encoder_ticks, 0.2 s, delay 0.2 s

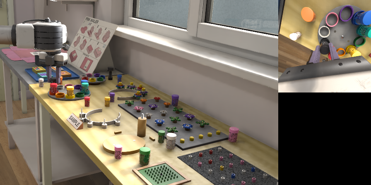R joints 55 90 -94 109 89 -86 29, 715 1 58, 0 1 -100, 42 -91 -1, 29. Torso joints 576. Base. Camera -212 -1168 488, 76 57 -31, 62 -79 5
2669,3075,980,3288,3065,1071,2382,29,576,0,0,2048

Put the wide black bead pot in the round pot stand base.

2669,3063,967,3287,3050,1078,2381,24,576,0,0,2048
